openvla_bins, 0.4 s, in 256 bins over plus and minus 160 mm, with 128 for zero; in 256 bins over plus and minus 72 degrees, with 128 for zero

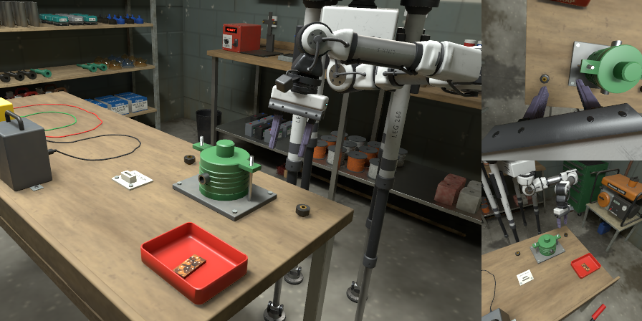R 100 -29 840, -21 94 27, -91 -28 29, 54. Base. Camera 455, 5 -92 -40

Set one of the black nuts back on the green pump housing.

154 183 135 141 112 110 119 128 128 128
